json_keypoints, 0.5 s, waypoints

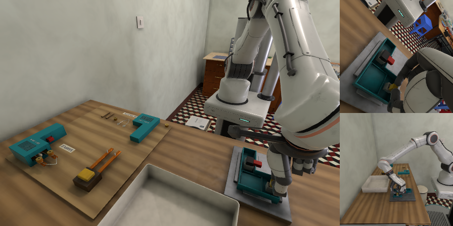R 538 260 46, 11 22 -97, -99 -8 -13, 0, tips 24 51 154, 26 80 156, 9 64 89, -15 61 79, -31 60 72. Base. Camera 925 174 433, -71 -48 -51, -57 82 0
{"arm": {"points": [525.2, 233.6, 162.5, 548.4, 260.7, 47.5, 528.4, 259.1, 44.9], "thumb": [24.4, 50.8, 154.1], "index": [25.8, 80.4, 156.5], "middle": [9.4, 64.2, 88.5], "ring": [-14.6, 61.0, 79.2], "little": [-31.2, 59.6, 72.4]}, "base": [0.0, 0.0, 0.000]}

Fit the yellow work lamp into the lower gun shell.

{"arm": {"points": [524.2, 236.4, 158.1, 548.9, 257.0, 42.1, 528.7, 255.3, 39.3], "thumb": [25.3, 58.0, 151.1], "index": [27.0, 73.6, 153.3], "middle": [9.4, 64.2, 88.4], "ring": [-15.0, 61.5, 78.8], "little": [-30.1, 58.6, 72.9]}, "base": [0.3, -0.1, 0.000]}
